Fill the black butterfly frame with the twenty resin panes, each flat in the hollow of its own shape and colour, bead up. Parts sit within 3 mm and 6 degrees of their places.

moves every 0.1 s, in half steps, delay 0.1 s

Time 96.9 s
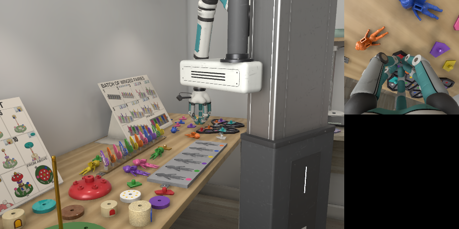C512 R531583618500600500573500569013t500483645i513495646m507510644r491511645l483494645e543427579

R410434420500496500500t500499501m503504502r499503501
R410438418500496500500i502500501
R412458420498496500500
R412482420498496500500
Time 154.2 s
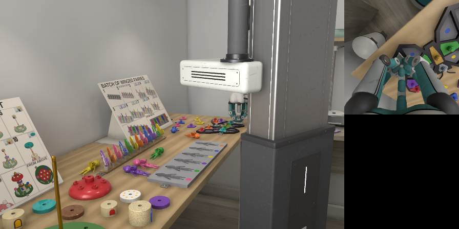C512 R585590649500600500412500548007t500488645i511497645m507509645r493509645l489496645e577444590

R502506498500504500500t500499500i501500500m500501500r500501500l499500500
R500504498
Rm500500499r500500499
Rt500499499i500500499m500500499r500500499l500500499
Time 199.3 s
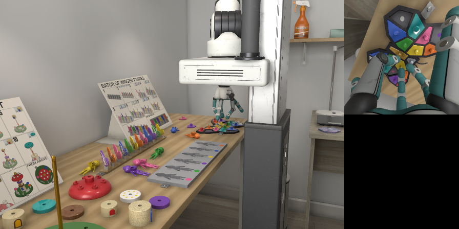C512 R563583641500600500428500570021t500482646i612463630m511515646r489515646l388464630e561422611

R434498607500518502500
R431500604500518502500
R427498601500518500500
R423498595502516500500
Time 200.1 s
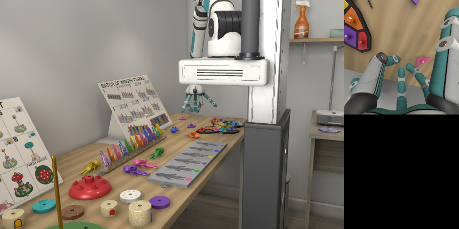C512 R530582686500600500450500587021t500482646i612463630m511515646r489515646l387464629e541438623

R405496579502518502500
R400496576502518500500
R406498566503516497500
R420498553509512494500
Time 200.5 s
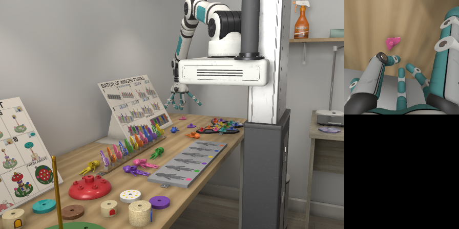C512 R509582704501600499462501593021t500482646i612463630m511515646r489515646l387464629e530453627

R440500534512510491500
R458506514513506487500
R471510500515502484500
R479514490514500482500
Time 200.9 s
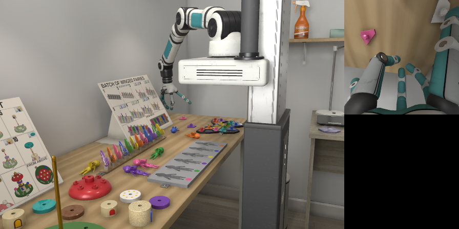C512 R496584711510599507468496595021t500482646i612463630m511515646r489515646l387464629e521464627

R487510489511500487500
R494504493507500494500
hold
hold
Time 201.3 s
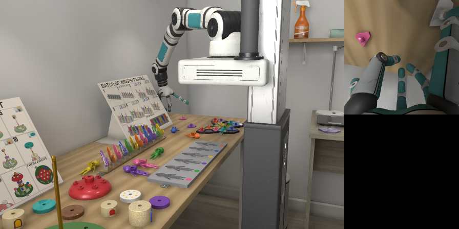C512 R494586710518597514468492594021t500482646i612463630m511515646r489515646l387464629e516465625

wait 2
R503496497
hold
R503496497
hold
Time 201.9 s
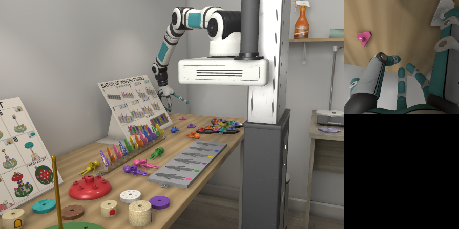C512 R495586710518597514468492594021t500482646i612463630m511515646r489515646l387464629e516464625

hold
hold
R500506498
R500514498
R500512498
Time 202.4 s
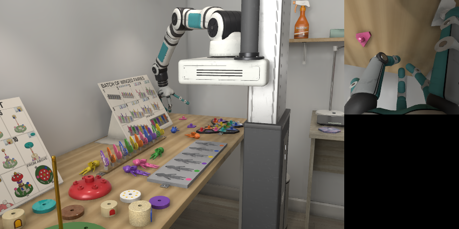C512 R495587710518597514468493594021t500482646i612463630m511515646r489515646l387464629e516465625

R502506500
R508504500i499501501
R516502500i499501501
R527500500
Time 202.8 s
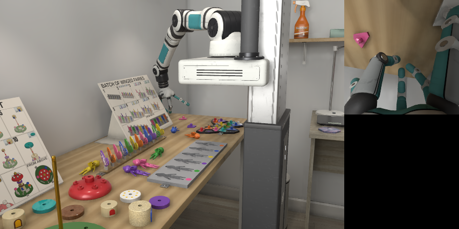C512 R496588710517598513468493594021t500482646i613464629m511515646r489515646l387464629e517466626

R535500502i498501502
R540500505i498500502
R540500505
R531500503i498500501
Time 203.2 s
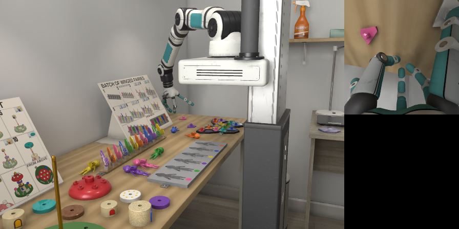C512 R503588711517598513468493595021t500482646i613464630m511515646r489515646l387464629e520465627

R523498501i499500500
R514490499i498500501
R505482497500496498500i497500502
R492482492493480504500i498500501
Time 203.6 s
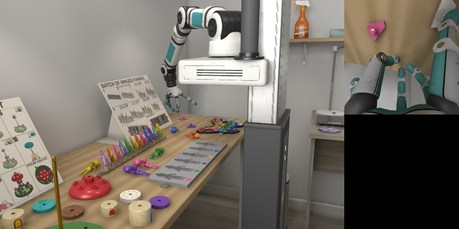C512 R507587712517598513468493594021t500482646i609465633m511515646r489515646l387464629e523463628

R482484486484462510500i505498495
R474488477482444510500i507498494
R465494471482430510500i509497492
R460498468484422512500i506498494
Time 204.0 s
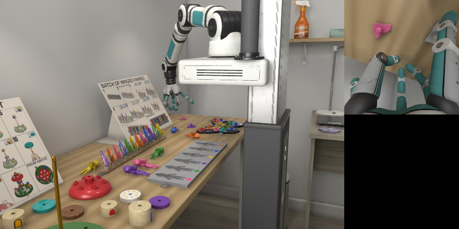C512 R502585708507600506438500579021t500482646i609464633m511515646r489515646l387464629e523461627

R462498468488420511500i502500498
R462496468493422506500
R460496468498422502500
R460498468500422500500
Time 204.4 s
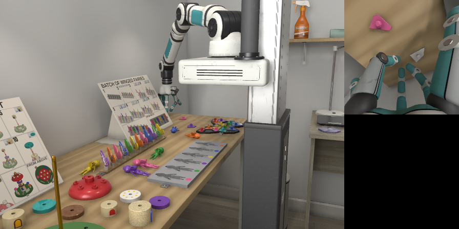C512 R492585701500600500404500529021t500482646i613464629m511515646r489515646l387464629e521459626

R462498468500424500500
R467500473500434500500
R475504479500448500500
R484508485500466500500
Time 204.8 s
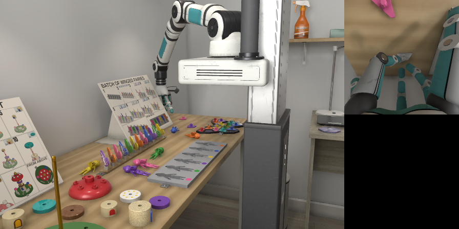C512 R484585695500600500403500476021t500482646i613464629m511515646r489515646l387464629e517457624

R492510492500482500500
R497504495500492500500
hold
hold
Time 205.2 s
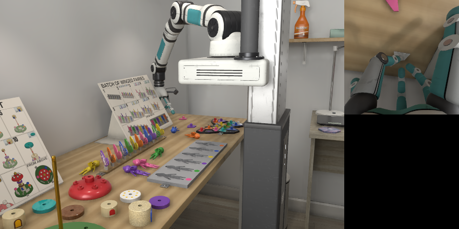C512 R482587694500600500407500463021t500482646i613464629m511515646r489515646l387464629e515458623

hold
R506504501
R511510502
R508518500
R502524500t500501500r501499500
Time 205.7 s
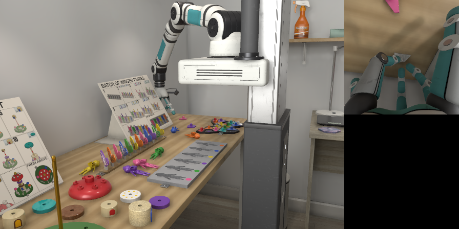C512 R483588694500600500407500464021t500482646i613464629m511515646r489515646l387464629e516459624

R500522500t500504500m498497500r503496500
R502512498
R502502498t500504500m498497500r503496500
Rt500504501m498497501r501500500
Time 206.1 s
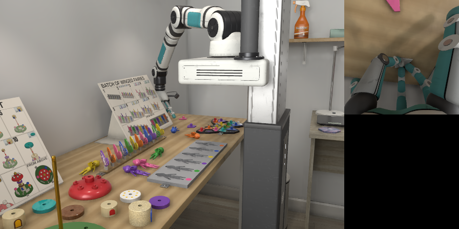C512 R484593695500600500407500464016t500485646i613464629m510513646r491513647l387464629e515463625

Rt500499500m497497500
Rt500502499m499499499r503495498l501500501
R501498496t500508494i496501504m496495495r506490494l505501504
R505476493500506500500t500512493i494502505m495493494r508489493l506502505
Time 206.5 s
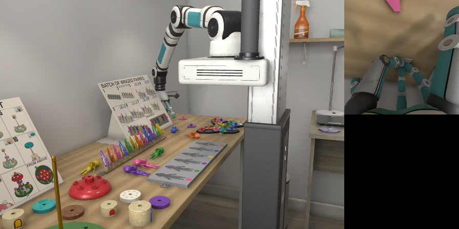C512 R484593695500600500407500464013t500486647i613464629m508511647r491513647l387464629e515463625

R512452489500516500500t500512493l506502505
R524444478500534502500i494502505m494492495l506502505
R534448468500550500500t500512493i494502505m494491494l506502505
R542446460500564500500t500513493i494502505r507491494l506502504
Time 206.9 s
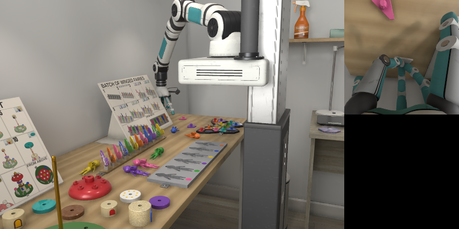C512 R486585692500600500403500477008t500488645i607466635m507510645r493509646l394466635e517453623

R547448454498574500500t500513492i494502504m493490493r508490493l506502504
R549466452498576500500t500514491i494501504m493489492l506502504
R549488452500576500500i495501503l507502504
R551498454500576500500i495501503l507502504
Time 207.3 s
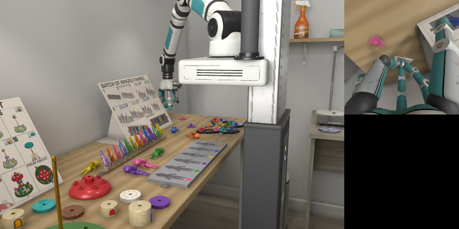C512 R497575681500600501407499537008t500488645i599468640m507510645r494510646l402468640e523436617

R551498454498576500500l507502504
R549498452498576500500
R549498452498576498500i498501501l504501502
R549498454500576498500
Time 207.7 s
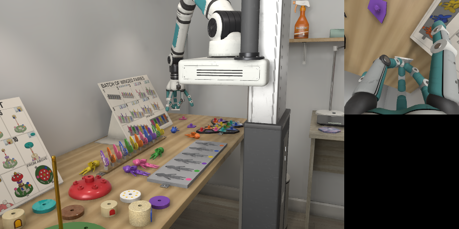C512 R507575672499600500438499578008t500488645i595469643m507510645r494510646l409470644e527431615

R551498454500576500500
R551498452500576500500i498501501
R549498452500576500500
R549498452498576500500
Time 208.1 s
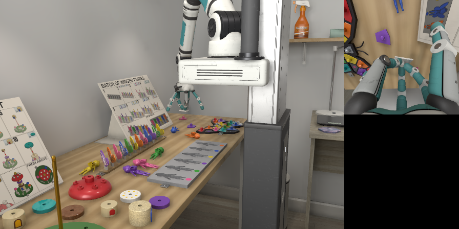C512 R518575662500600500492500600008t500488645i593470644m507510645r494510646l411471645e532425612

R549498454498576500500i498501501
R551500454500576500500
R551498454500576498500
R549498452500576498500
